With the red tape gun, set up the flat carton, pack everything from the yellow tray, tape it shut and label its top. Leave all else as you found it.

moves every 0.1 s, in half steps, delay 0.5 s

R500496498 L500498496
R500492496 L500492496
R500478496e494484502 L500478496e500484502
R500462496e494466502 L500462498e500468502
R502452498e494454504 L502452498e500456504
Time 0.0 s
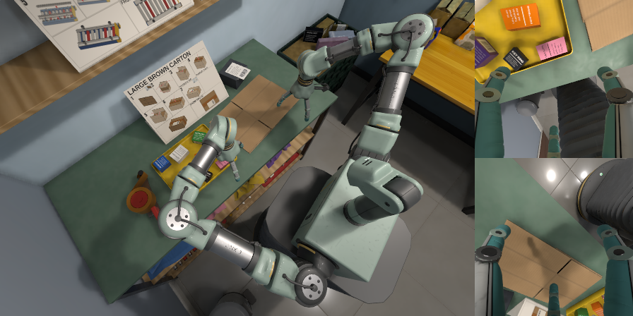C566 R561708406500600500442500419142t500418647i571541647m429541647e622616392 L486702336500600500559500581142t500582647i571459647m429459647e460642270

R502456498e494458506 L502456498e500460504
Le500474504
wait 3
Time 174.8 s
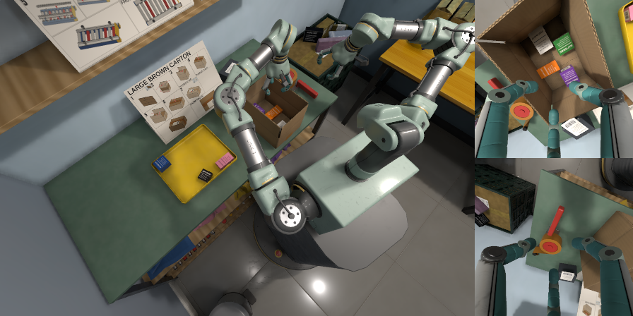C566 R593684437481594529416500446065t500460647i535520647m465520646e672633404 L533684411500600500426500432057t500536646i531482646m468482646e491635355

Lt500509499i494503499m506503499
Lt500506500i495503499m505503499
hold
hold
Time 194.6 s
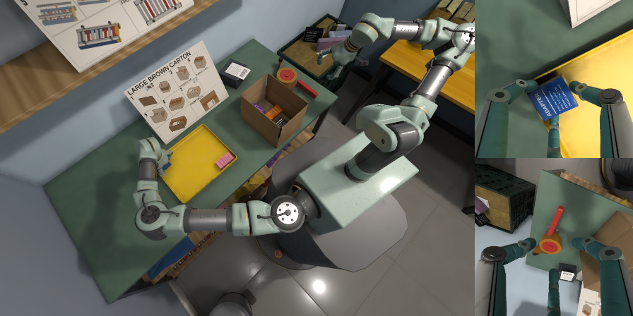C566 R592684436481594529416500446065t500460647i535520647m465520646e673634404 L405734348483597517571500571057t500536647i532482646m468482647e438661273

hold
L502466500
L506434502500502500500
L530400514502512500500t500492498i484504496m517507495e502454502
L560386528500524500500
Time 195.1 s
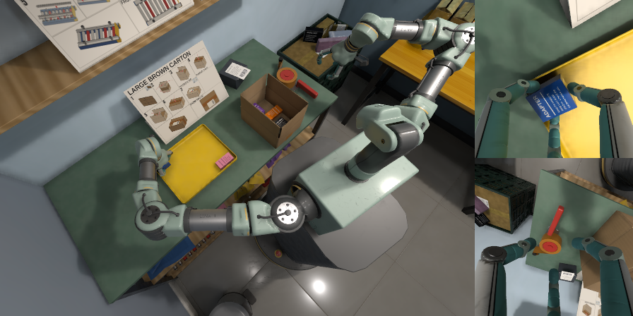C566 R592684436481594529416500446065t500460647i535520647m465520646e673634404 L405734348483597517571500571052t500532645i531484646m469483646e438661273

L594388546500538500500
L616394560500548500500
L630402568500554500500
L636404571500556500500
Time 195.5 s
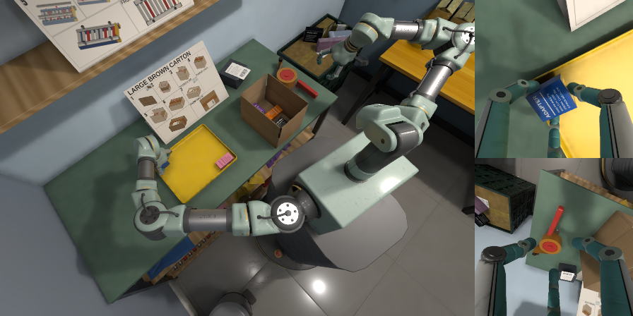C566 R592684436481594529416500446065t500460647i535520647m465520646e673634404 L405729348483597517571500571052t500532645i531484646m469483646e438660272

L638406571500556500500i484505495m518506494
L640406571500556500500
L640406571500558500500
L640406571500558498500
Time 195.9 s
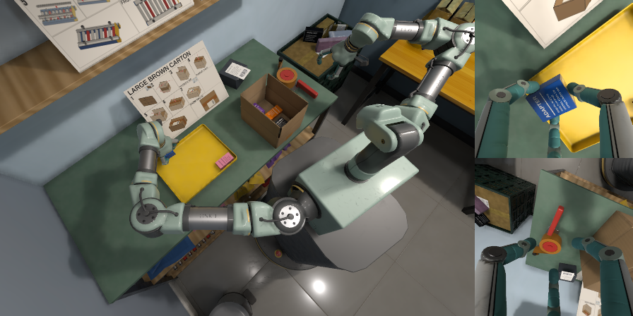C566 R592684436481594529416500446065t500460647i535520647m465520646e673634404 L418712355487597520583500556052t500532645i530483646m469483646e438652273

L638406571500558498500
L638408571500556498500
L640414573500556500500
L644426575500556500500t500494498i483504495m519506494
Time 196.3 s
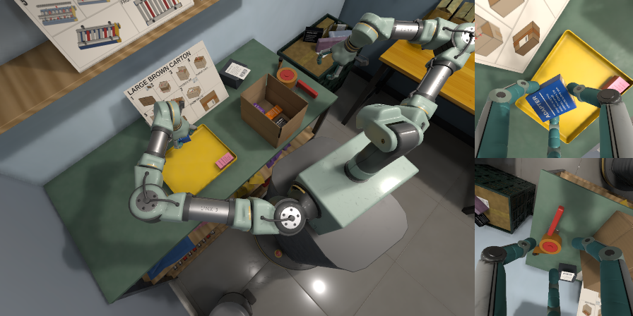C566 R592684436481594529416500446065t500460647i535520647m465520646e673634404 L439698367493597523596500529052t500532645i530483646m469483646e440645281

L648446577500558500500
L652466579500558500500
L656484581500558498500
L658492583502558498500
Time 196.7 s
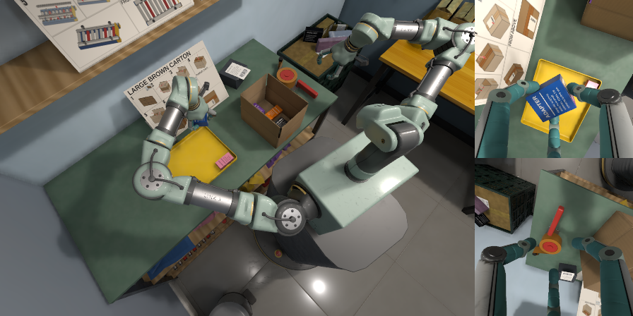C566 R592684436481594529416500446065t500460647i535520647m465520646e673634404 L461684378500597524600500499052t500532645i530483646m469483646e444636293

L658496583502556498500
L658498583502556498500
L650508577502556500500
L638522569500552500500
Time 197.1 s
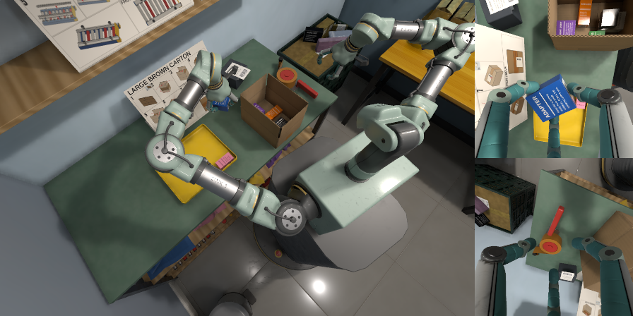C566 R593684436481594529416500446065t500460647i535520647m465520646e673634404 L483676390507597522595500469052t500532645i530483646m469483646e451628310

L600558550502538500500i482504495
L562596532t500495499
L518626520502510498500
L490638516
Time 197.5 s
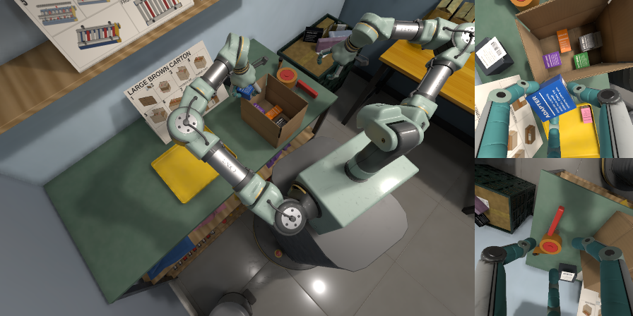C566 R593684437481594529416500446065t500460647i535520647m465520646e673634404 L508676403514597519581500442052t500532645i530483646m469483646e463627328

L476640514i482503495
L472636514
L480626508m519505494
L488610504
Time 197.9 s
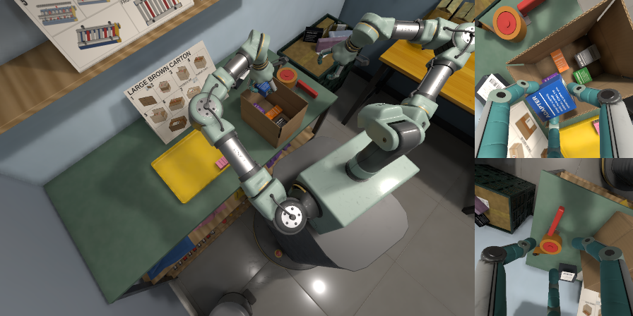C566 R593684437481594529416499446065t500460647i535520647m465520646e673633404 L523686411517597516568500427052t500532645i530483646m469483646e474631342

L494588498
L498562496
L498536496
hold
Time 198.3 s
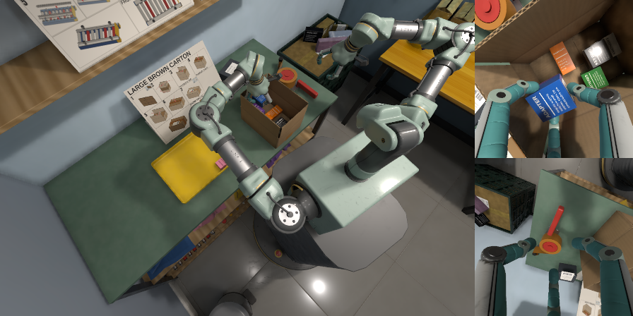C566 R592684436481594529416500446065t500460647i535520647m465520646e673633404 L520707414518597516567499426052t500532646i530482646m469483646e472644345

L500504498
Lt500496499
hold
hold
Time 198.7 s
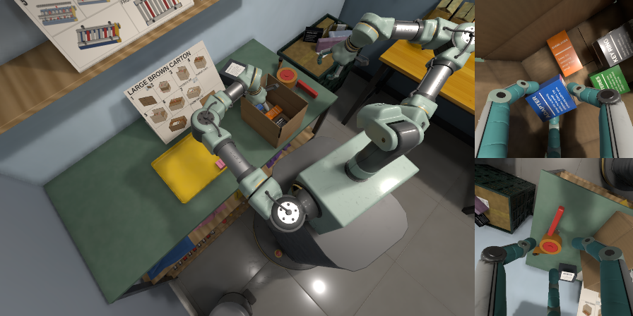C566 R593684437481594529416500446065t500460647i535520647m465520646e673634404 L519721415518597516567499426052t500532646i530482646m469483646e470654346

Li482503494m519504494
hold
L498498496
L498498494
hold
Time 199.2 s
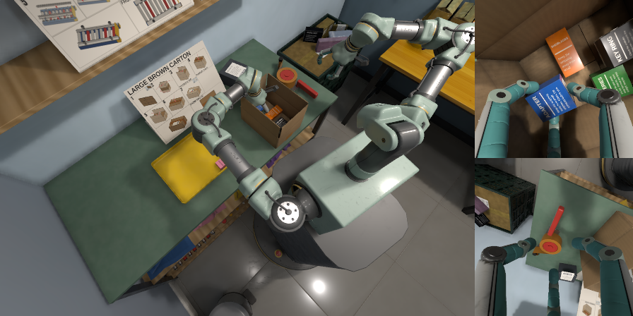C566 R593684437481594529416500446065t500460647i535520647m465520646e673633404 L519723415518597516568500426052t500532646i530482646m469483646e470655346

hold
L498496496
hold
hold
Lt500498500i491502498m510502498
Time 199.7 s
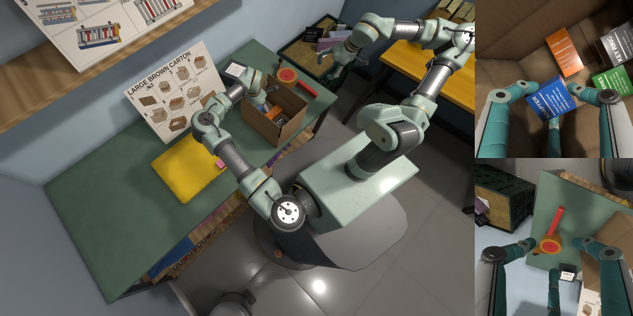C566 R593684437481594529416500446065t500460647i535520647m465520646e673633404 L519723415518597516568500426053t500532646i530482646m469482646e470656346

Lt500501500i499500500m500500501
Lt500502500i501499500m499499500
Lt500503500i502499500m498499500
Lt500504500i503498500m497498499
Lt500504500i503498500
Lm497498499
hold
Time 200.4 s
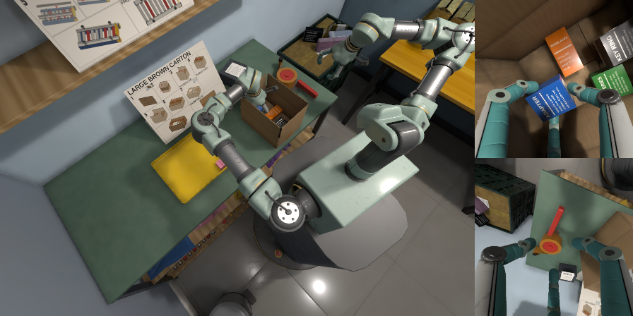C566 R593684437481594529416500446065t500460647i535520647m465520646e673633404 L519723414518597516568500426055t500533646i531482646m468482647e470656346

Li499500500m497498500
hold
hold
hold
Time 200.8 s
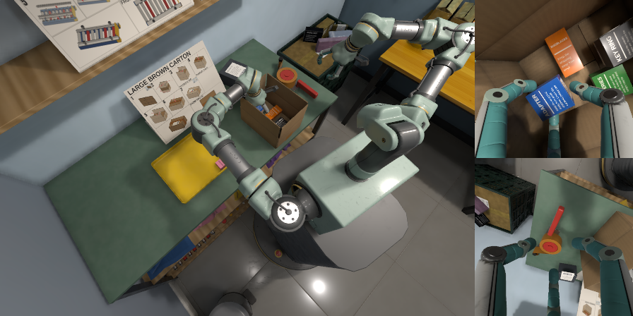C566 R593684437481594529416500446065t500460647i535520647m465520646e673633404 L519723414518597516568500426062t500537646i535480646m466480646e470655346

L500464496i499501500m501501500
L500428496t500495499i494504499m507504499
L498380498t500490498i488508497m513508497
L498350496t500487497i484509495m517510495
L498334494t500505501i504498501m497498501
L496336490500494500500i509494503m492495503
L486366476498468502500
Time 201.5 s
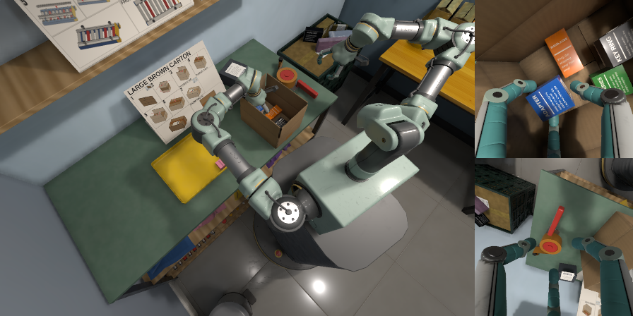C566 R593684437481594529416500446065t500460647i535520647m465520646e673633404 L519722414518597516568500426063t500538646i534480646m464479646e470655346

L476404460496434504500t500504501
L464444442494404504500
L456472432494386504500
L450488426494378506500i501500500
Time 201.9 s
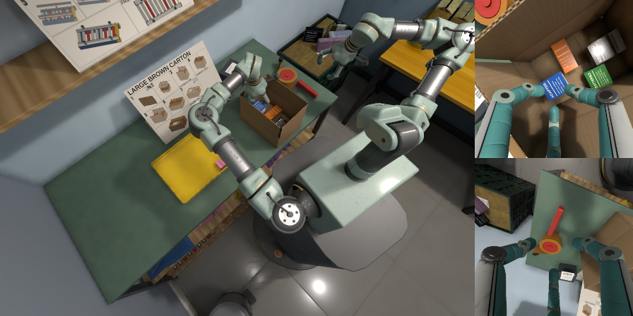C566 R593684436481594529416500446065t500460647i535520647m465520646e673633404 L518703414518597517568500426038t500528644i522487643m477487643e471643344

L448494424494374506500
L448498424494372506500
L448498426494370504500
L448498426492370502500
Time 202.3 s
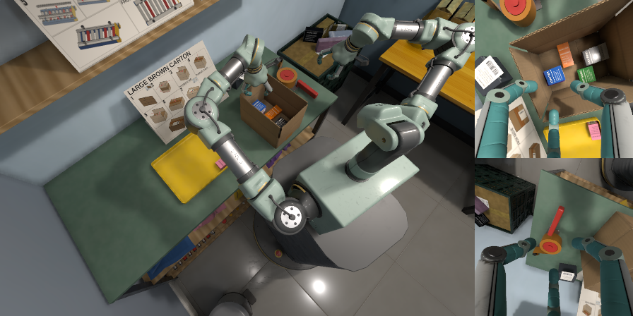C566 R593684437481594529416500446065t500460647i535520647m465520646e673633404 L516685410512597519584500446060t500538646i533481646m467481647e471631339

L446498426492370500500
L446498426492372498500
L446498426492372498500
L448500428492372498500
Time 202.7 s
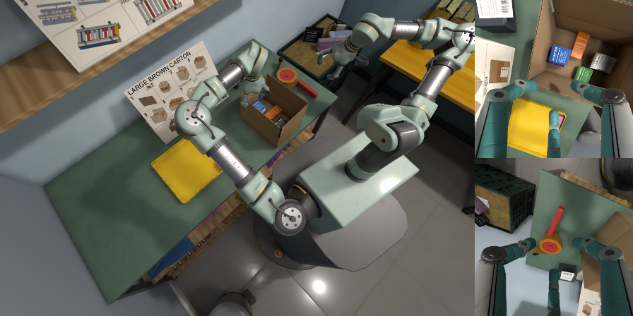C566 R593684436481594529416500446065t500460647i535520647m465520646e673634404 L508684399497598519600502508061t500539646i533481646m467481647e467625332

L448506430492370496500
L452514432492372496500
L456526434494372494500
L462538438496372494500
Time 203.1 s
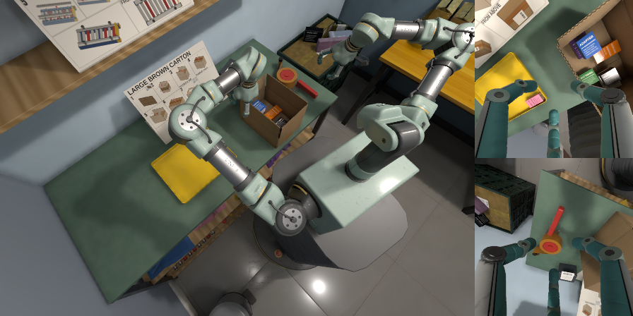C566 R593684437481594529416499446065t500460647i535520647m465520646e673634404 L499684388487599509572504569061t500539646i533481646m467481647e464623327

L466550442498372492500
L470560444498372492500
L472566446500372492500
L474570448500372492500
